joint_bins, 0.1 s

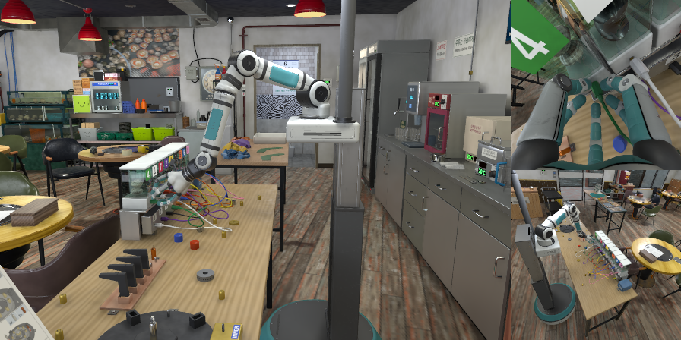R joints -35 64 97 -135 39 -16, 674 294 984, 80 2 -60, -60 0 -80, 33, tips 0 -25 147, 23 -8 146, 14 20 147, -14 20 147, -23 -8 146. Torso joints 919. Base. Camera 93 1765 1418, 12 -97 -21, -99 -12 -1

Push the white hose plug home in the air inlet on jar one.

128 122 134 130 128 127 53 128 128 128 128 128 128 128 128 128 128 128 128 128 128 128 128 128 128 128
